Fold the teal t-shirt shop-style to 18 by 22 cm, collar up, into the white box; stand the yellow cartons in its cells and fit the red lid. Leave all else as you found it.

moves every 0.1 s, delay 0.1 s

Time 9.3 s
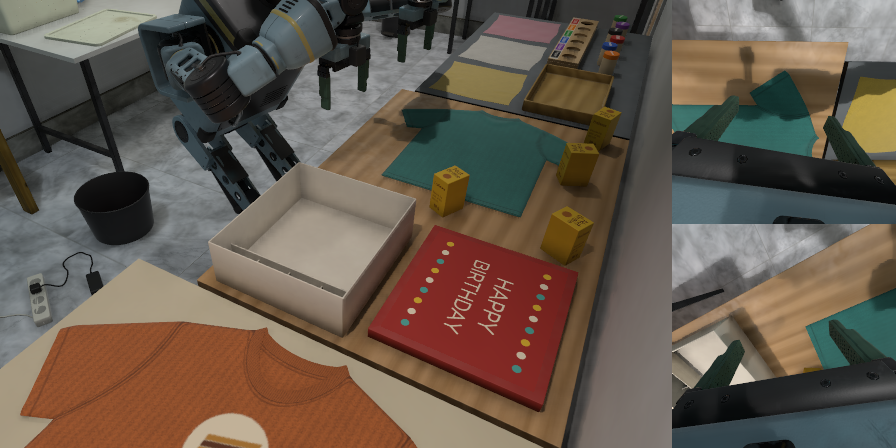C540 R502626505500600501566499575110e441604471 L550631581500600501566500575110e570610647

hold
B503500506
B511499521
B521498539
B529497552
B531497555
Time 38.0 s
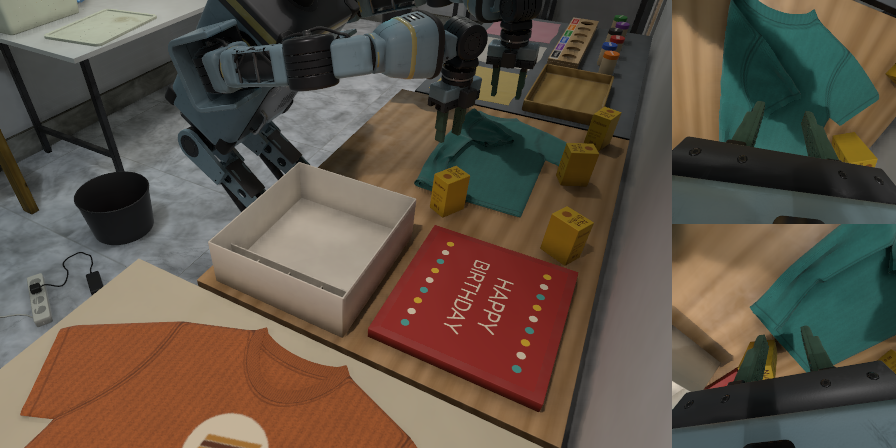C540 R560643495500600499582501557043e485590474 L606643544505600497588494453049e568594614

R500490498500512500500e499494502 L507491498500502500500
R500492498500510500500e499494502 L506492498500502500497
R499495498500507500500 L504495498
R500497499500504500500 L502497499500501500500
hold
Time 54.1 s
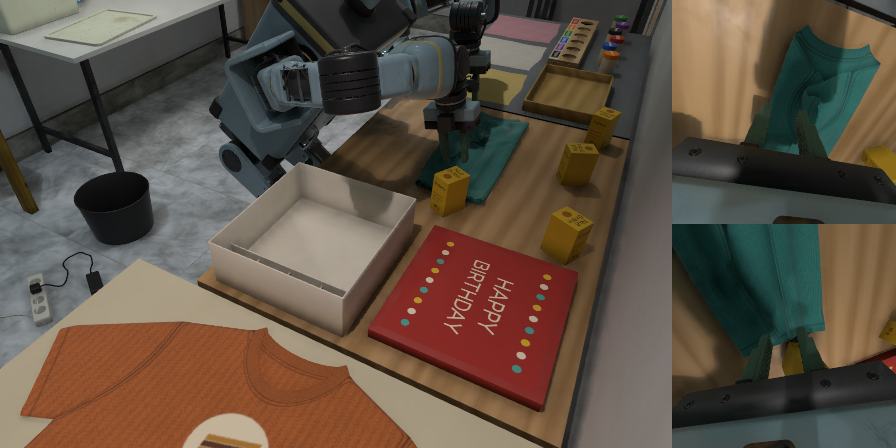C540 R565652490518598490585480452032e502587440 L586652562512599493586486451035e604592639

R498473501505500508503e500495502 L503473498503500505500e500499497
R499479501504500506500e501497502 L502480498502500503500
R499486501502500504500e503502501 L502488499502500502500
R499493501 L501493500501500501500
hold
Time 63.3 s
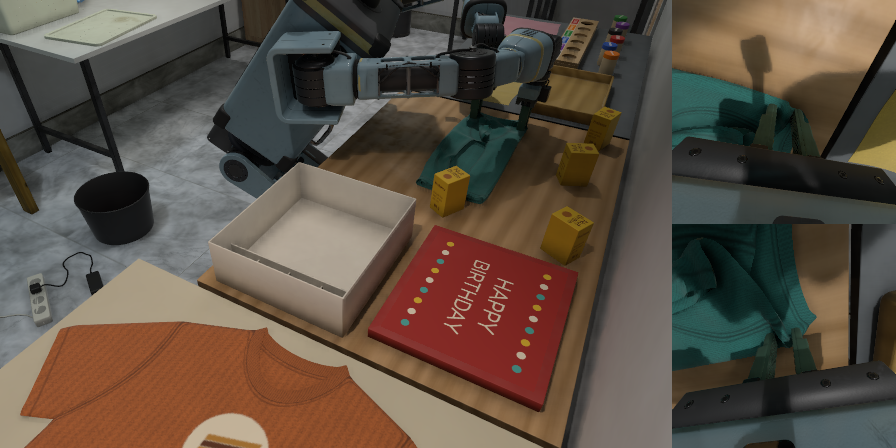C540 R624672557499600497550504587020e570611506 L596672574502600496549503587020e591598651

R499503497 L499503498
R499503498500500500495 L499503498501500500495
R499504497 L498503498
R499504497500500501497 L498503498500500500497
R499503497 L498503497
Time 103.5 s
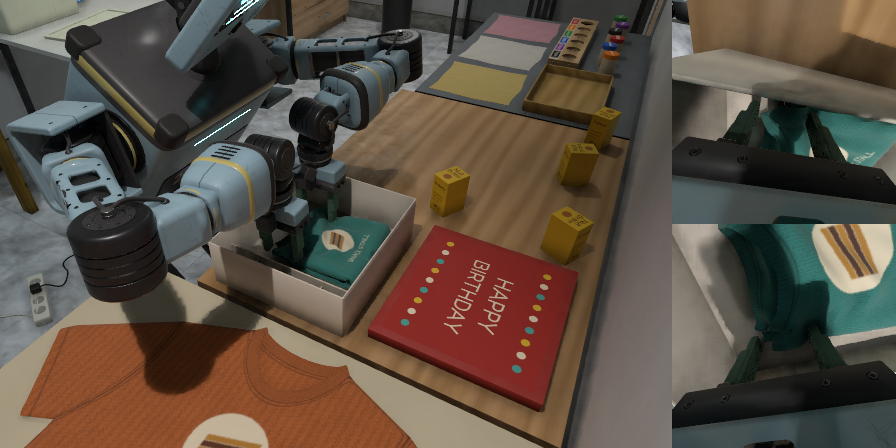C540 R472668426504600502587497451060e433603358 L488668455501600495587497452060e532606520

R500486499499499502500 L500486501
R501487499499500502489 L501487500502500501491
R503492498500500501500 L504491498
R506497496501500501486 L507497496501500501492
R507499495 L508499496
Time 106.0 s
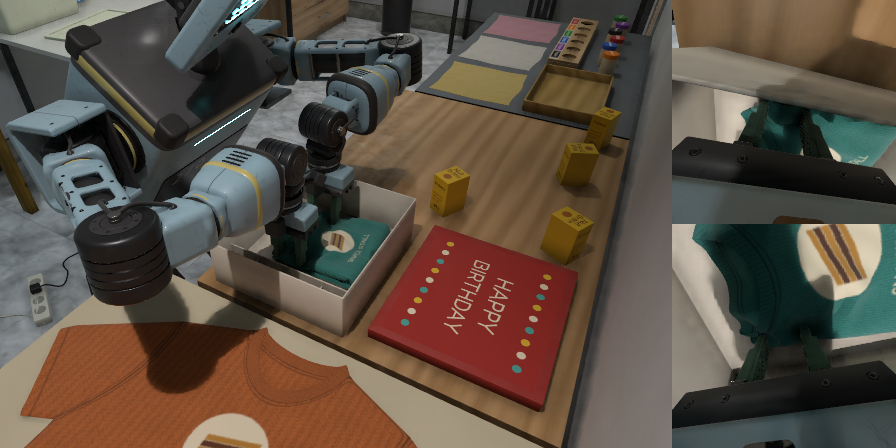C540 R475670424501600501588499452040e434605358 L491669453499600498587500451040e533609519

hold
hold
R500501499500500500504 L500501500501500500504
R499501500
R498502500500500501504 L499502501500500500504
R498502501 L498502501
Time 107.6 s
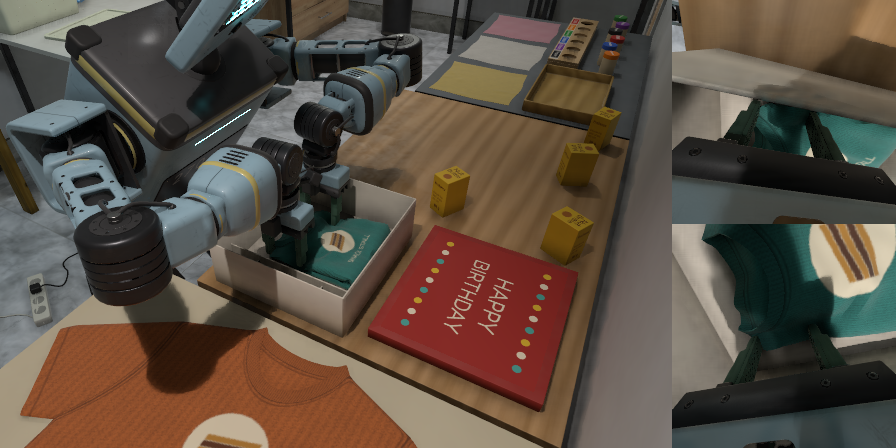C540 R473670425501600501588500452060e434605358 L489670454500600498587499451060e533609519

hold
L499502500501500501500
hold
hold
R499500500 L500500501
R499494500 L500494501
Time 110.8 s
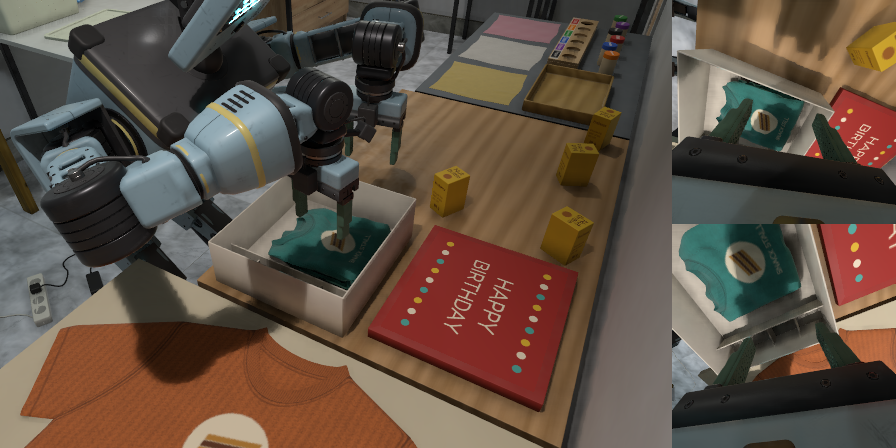C540 R493633406500600500577500436078e432591362 L516633455500600500594500466079e534593529

B508520500
B509523500
B511526501
L501500500 B512528501
B513531500
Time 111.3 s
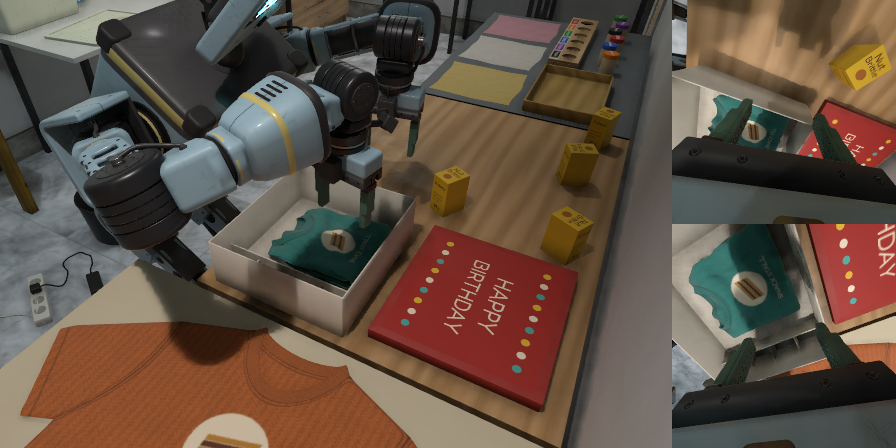C540 R504633414500600500577500436078e444591370 L526633464500600500594500466079e545593538

B514533500
B515535500
R500500500 B515536501
B515537500
B516538500
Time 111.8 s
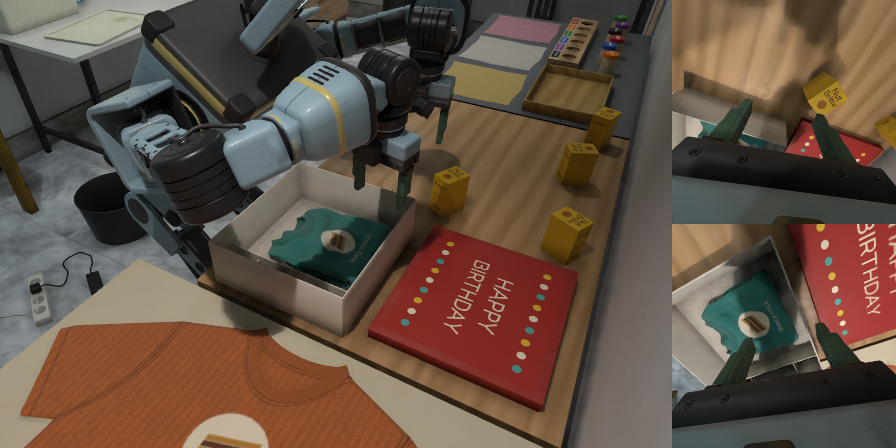C540 R520633426500600500577500436078e460591383 L543633476500600500594500466079e561593551

B516539500
B516539501
B516539501
B516538500
B516537500
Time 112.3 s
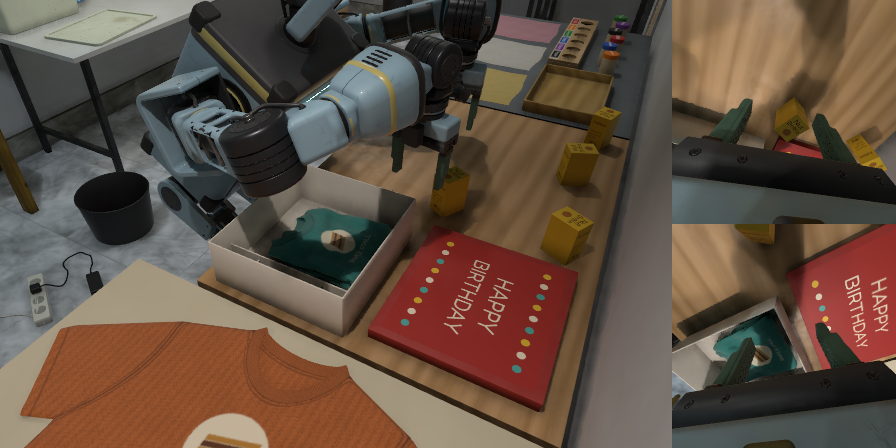C540 R538633441500600500577500436078e479591397 L561633490500600500594500466079e579593565

B515535500
B514533501
B513531501
B512529500
B511527500
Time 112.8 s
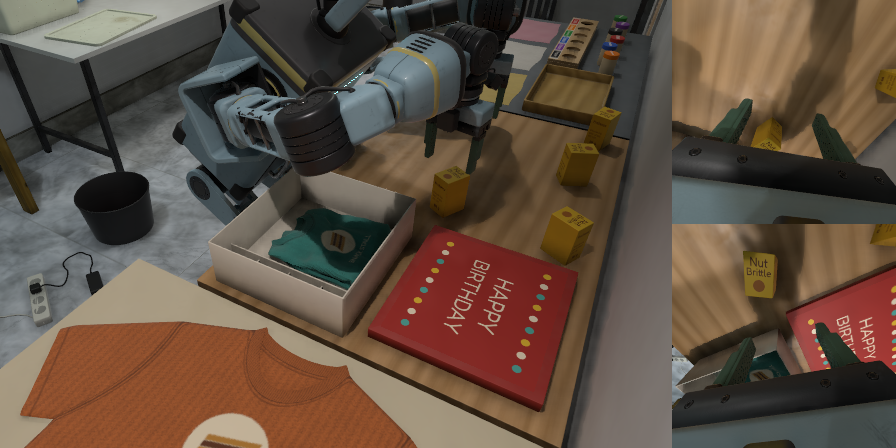C540 R554633453500600500577500436078e494591409 L577633502500600500594500466079e595593577

B510524500
B509521500
B507517500
B506513500
B504510500
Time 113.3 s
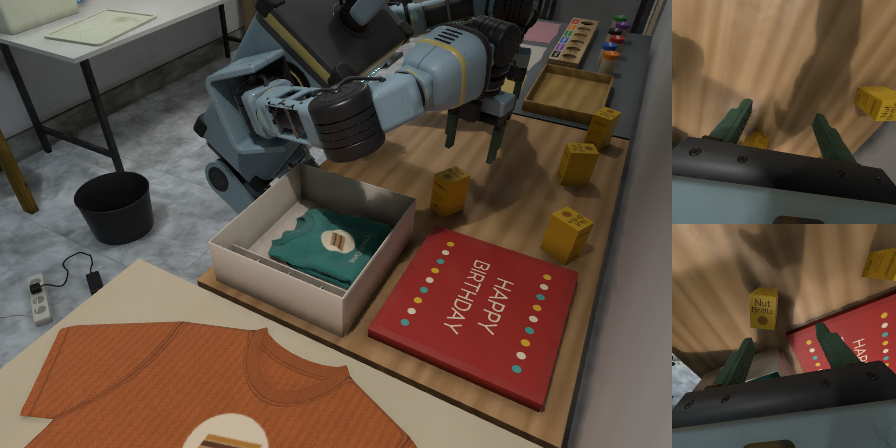C540 R564633461500600500577500436078e503591416 L587633510500600500594500466079e604593584

B503507500
hold
hold
hold
hold
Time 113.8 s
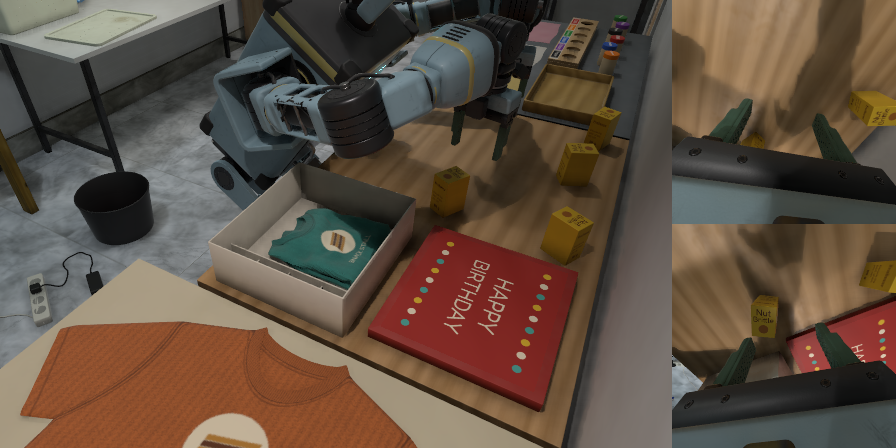C540 R566633462500600500577500436078e505591417 L588633511500600500594500466079e605593585

hold
R502500498 L505500502500498500500
R504500495500501500500 L510500504500496500500
R507500491500503500500 L518500507500493500500
R510501488500504500500 L525501510500490500500
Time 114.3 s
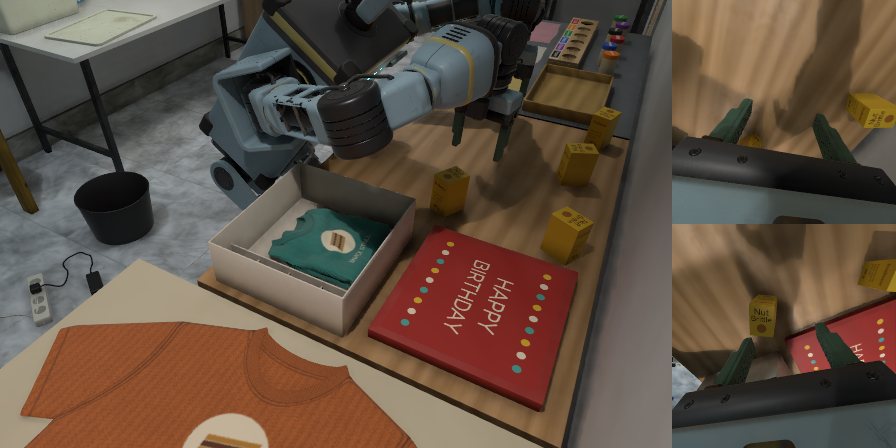C540 R567633460500600500577500436078e505591417 L591633513500600500595500470079e606594588

R513501485500504500500 L532501512500487500500
R516501483500504500500 L536500513500485500500
R517500481500505500500 L540500515500483500500
R518500481500506500500 L542501516500482500500e500500516
R518501481499506499500 L542501515499483500500
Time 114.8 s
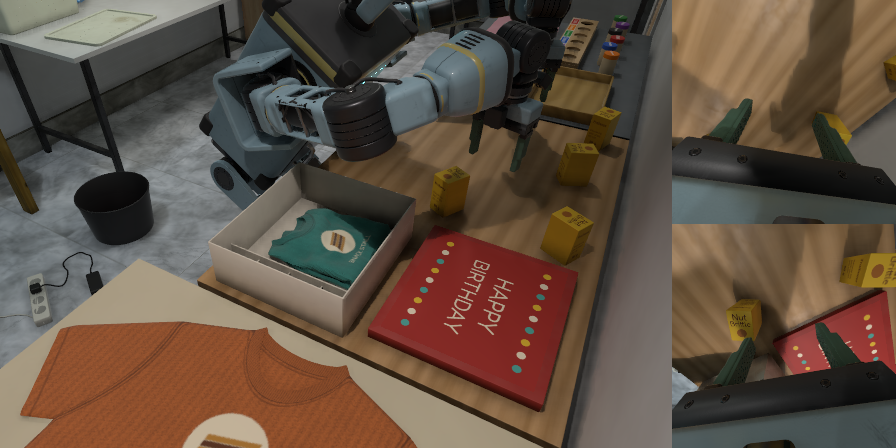C540 R575633451499600500571501429078e508593418 L610633520499600500600501497079e606595596

R517501482499505499500 L540500513499484499500
R517501484500504500500 L537501512500485499500
R516502486500504500500 L534502510500485500500
R516503489500504500500 L532502509500486500500
R515503490500504500500 L529503507500487500500
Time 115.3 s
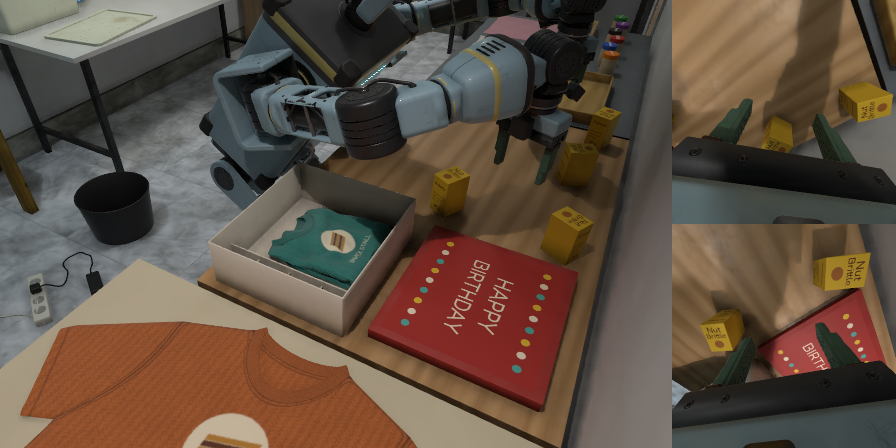C540 R585634443500600500564500423078e513594421 L631634527499600500596501527079e607597598

R515504490500503500500 L529505506500487499500
R516506490500503499500 L530506506500486499500
R516507490499504499500 L530507506500486500500
R515508490499504500500 L529508506500487500500
R515508491500503500500 L528508505500487499500e500501491
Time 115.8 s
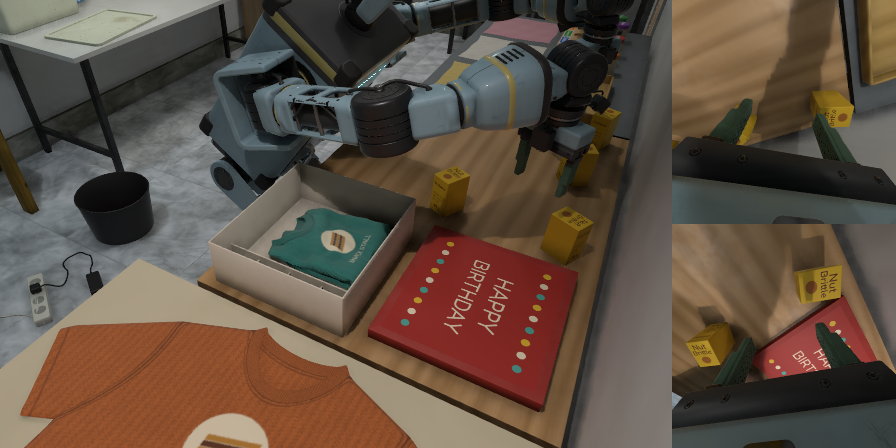C540 R593637437500600500558500419078e519596426 L647637531499600500587501550079e607599595

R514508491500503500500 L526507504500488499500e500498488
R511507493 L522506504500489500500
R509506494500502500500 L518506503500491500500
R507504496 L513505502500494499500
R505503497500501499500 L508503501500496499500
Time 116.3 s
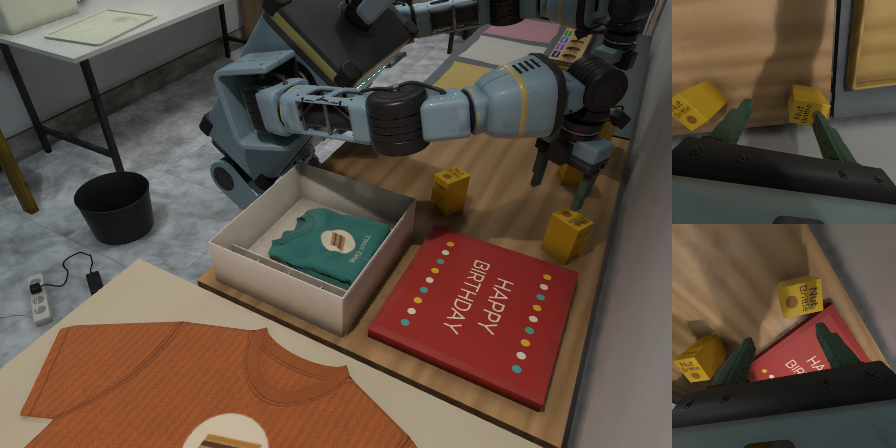C540 R599640433499600500555500416078e524598430 L659641533500600500575500566079e607599589

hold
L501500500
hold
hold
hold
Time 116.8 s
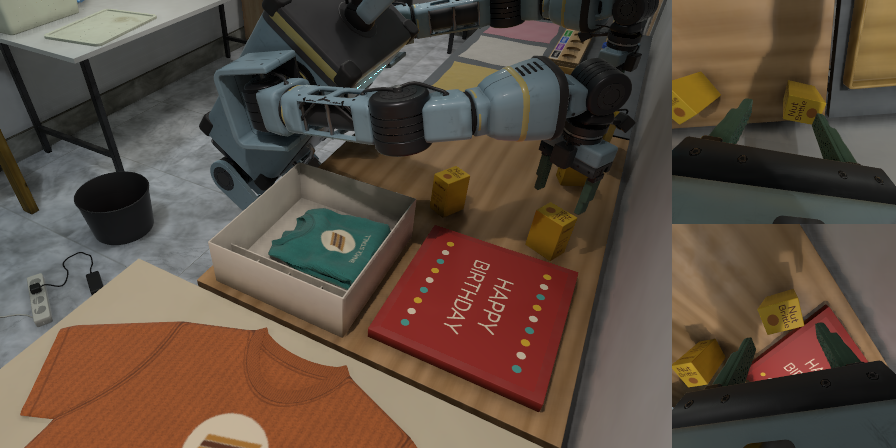C540 R600641433500600500554500416078e524598430 L660641533500600500573500568079e607600588

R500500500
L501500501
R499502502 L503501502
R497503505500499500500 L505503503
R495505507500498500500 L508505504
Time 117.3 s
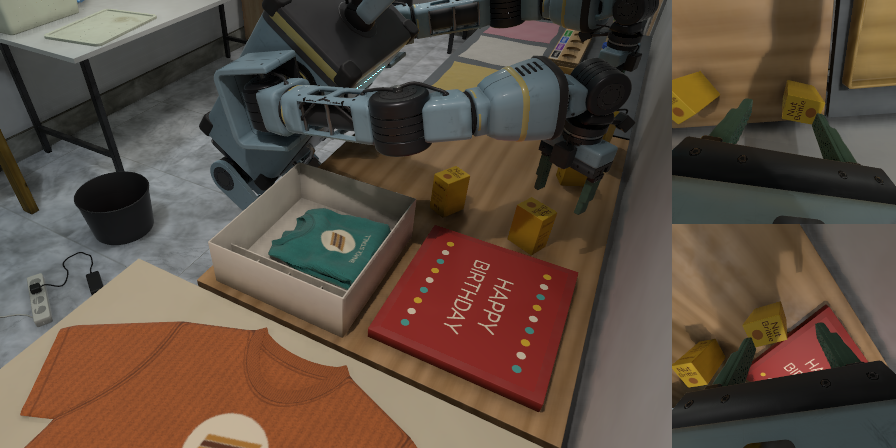C540 R600642434500600500555500416078e523598429 L661641534500600500573500568079e607600588

R494507508500497500500 L511507506
R493508508500497501500e495500495 L512508506
R494508508500497501500 L511508506
R496508507500498500500 L509508504500501500500
R497509504 L506508503
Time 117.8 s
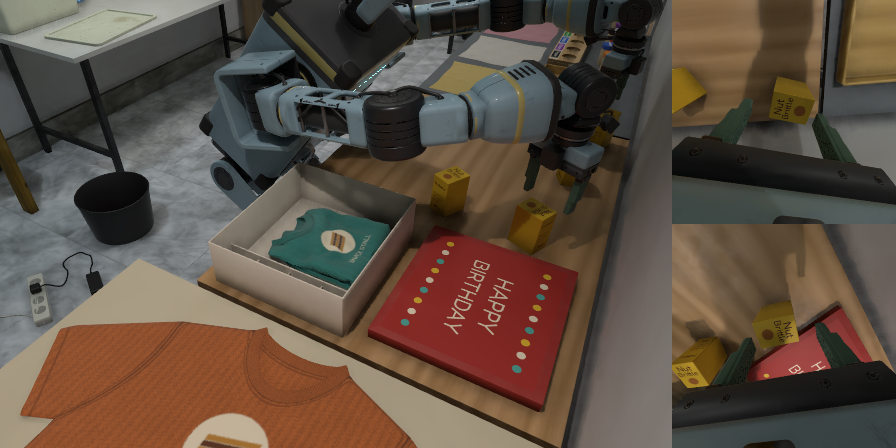C540 R597645438500600500559500419078e521599426 L666645537500600500573500568079e608602585

R498510502 L503509501500500500500
R499510501 L502510501
R500510501 L501511501
R500510501 L501510501
R500508500 L501508500
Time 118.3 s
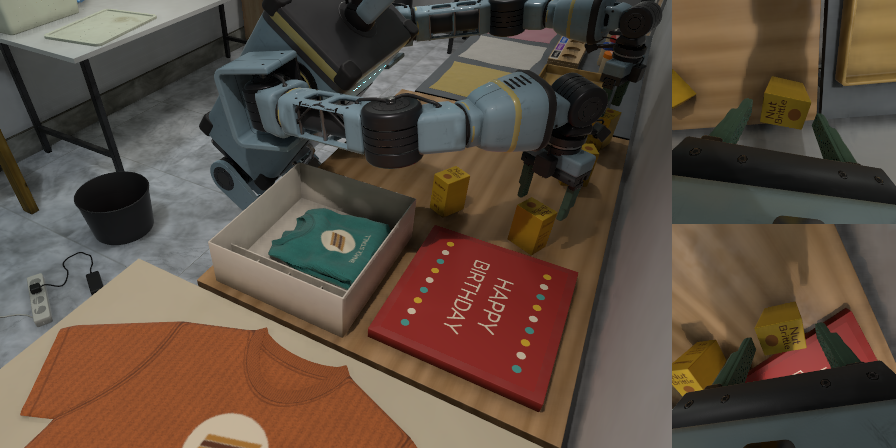C540 R596651439500600500559500419078e520602425 L668651538500600500574500568079e608605586

R500505500 L500506500
hold
L500500500
R500500500500500500497 L500499499500500500497
hold
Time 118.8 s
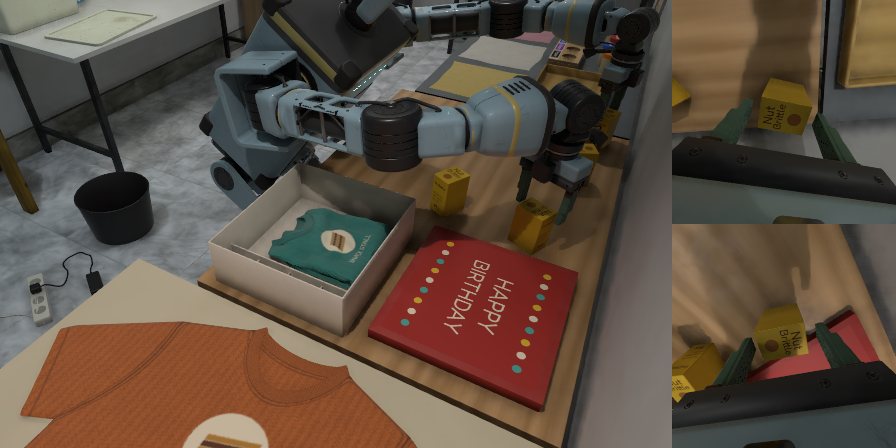C540 R596652439500600500559500419078e520602425 L668653538500600500574500568079e608606586

R500500500500500500497 L500500500
L500500501500500500497
R500500500500500500497
L500500500500500500497
R500500499500500500497
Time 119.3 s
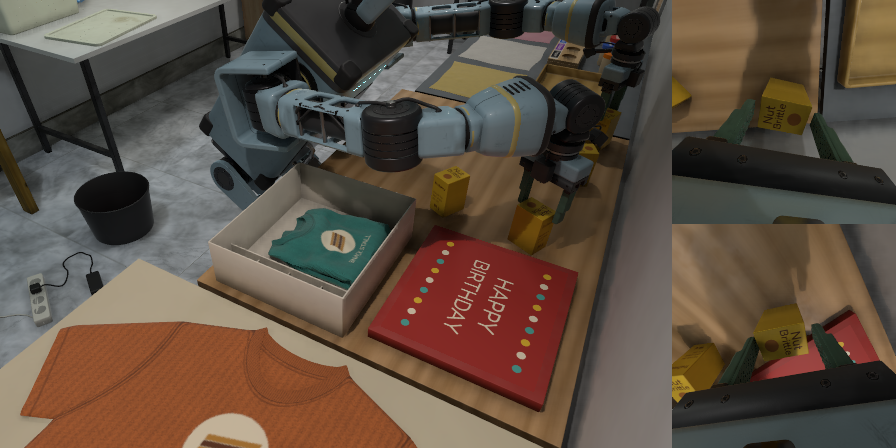C540 R596652439500600500559500419069e520603425 L668653538500600500574500568070e608606586

L500500500500500500497
R500500500500500500497 L500500500
L500500500500500500497
R500500500500500500497
L500500500500500500497
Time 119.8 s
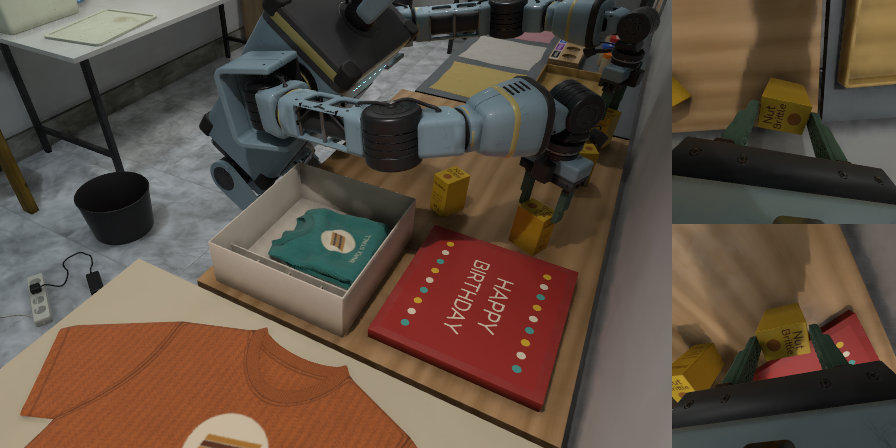C540 R596652439500600500559500419061e520603425 L668653538500600500574500568064e608606586

R500500500500500500497
L500500500500500500497
R500500500500500500497
R500500500500500500497 L500500500500500500497
R500500500500500500497 L500500500500500500497
R500500500500500500497 L500500500500500500497
L500500500500500500497
R500500500500500500497 L500500500500500500497
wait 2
R500497500 L500497500
R500492500500499500500 L499493500
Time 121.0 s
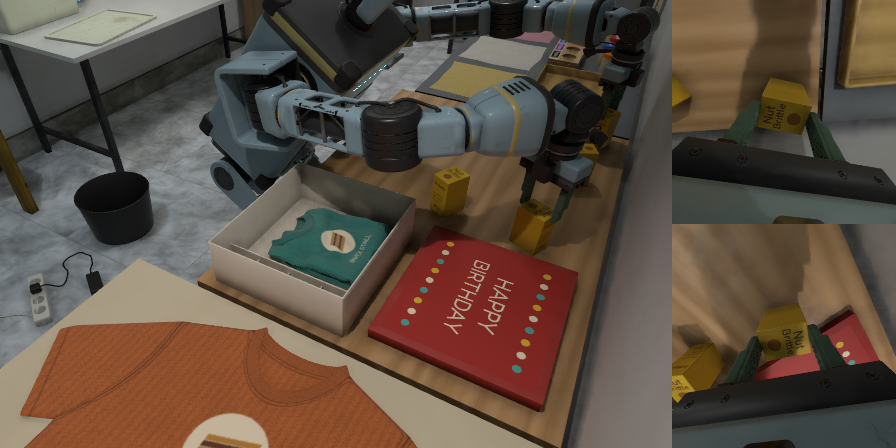C540 R596652439500600500559500419060e520602425 L668652538500600500574500568060e608606586

R499485501 L499486500500501500497
R499480501500499500500 L499481500
R499477501500498500500 L498478500
R499476502500498500500 L497477500500501499500
R495475504500496500500 L493475499500503499500
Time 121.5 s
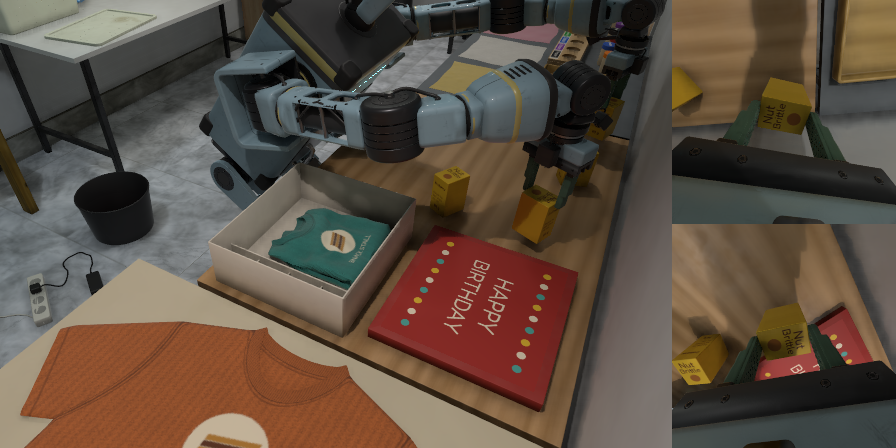C540 R595642439500600500561500421060e520598426 L667642538500600500575500567060e607601585

R491472508500494500500 L486472499500505500500e498485507
R484471512500492500500 L477470499500508500500e498482515
R479469516500489500500 L470468498500511500500
R476474519500487500500 L466473499500513500500
R475481520500487500500 L465480499500513500500
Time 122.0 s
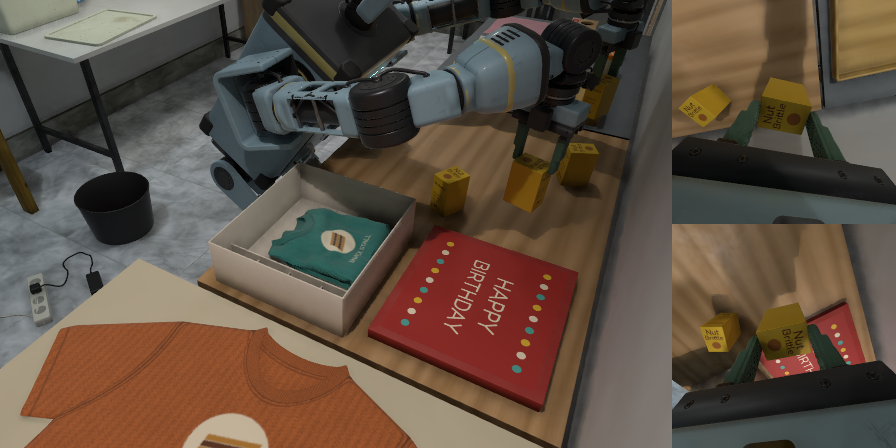C540 R587627446500600500574500433060e515590424 L654627536501600500585499553060e606593593

R475489521500488500500 L466489499500513501500
R473495522500488501500e486495492 L466495499500512501500
R470498525500487501500e486496492 L464498501500512501500
R467499528500486501500e487497492 L462499502500513500500e498499518
R465499530501486500500e488497493 L460499502500514500500e497498517
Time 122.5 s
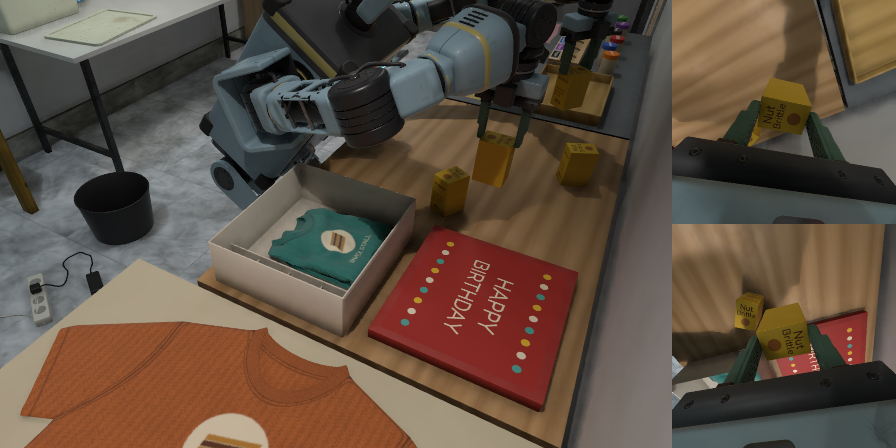C540 R571623459500600499588500453060e507588420 L635623536501600500595499532060e605593604

R464499531501486500500 L459499502500515501500e498499514
R464499532500486501500 L460499502501514501500e498500512
R465499532500486501500 L461499503501513501500e498499510
R467499530500487500500 L464500503500513501500
R469499527501488500500 L466499502500512500500
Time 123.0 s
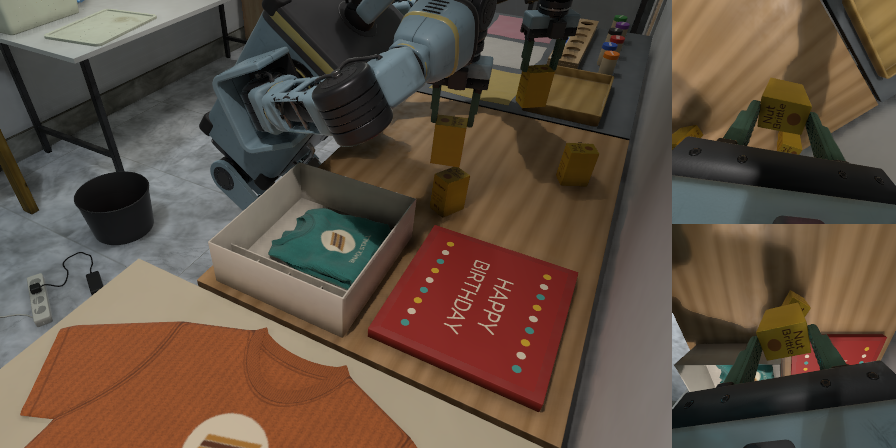C540 R552623476501600499597499477060e503585418 L614623538500600500600500507060e604592610

R473500524501490501500 L471500502500510500500
R477500521500491501500 L476500502500508501500
R484500516500493501500 L483500502500506501500
R490499510500496500500 L489499501500504501500
R495500505 L494499500500502500500
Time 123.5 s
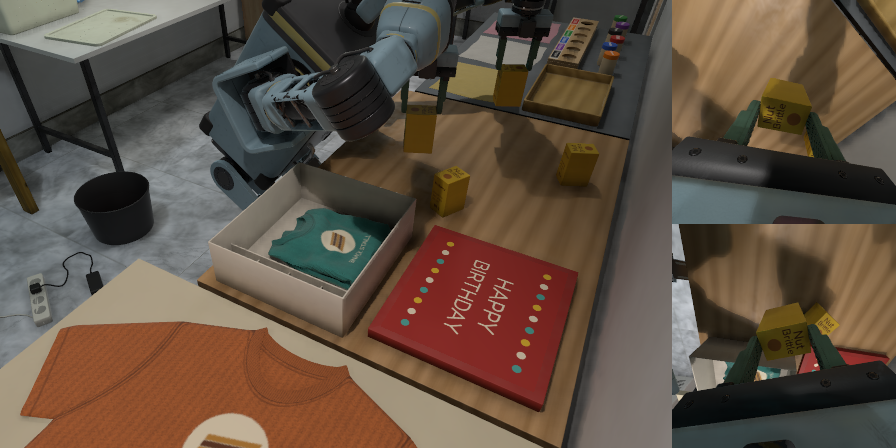C540 R541623486500600499600500492060e504584420 L603623538500600500600500493060e604592612

R498500502
R499500500501500501500
hold
hold
B500498499
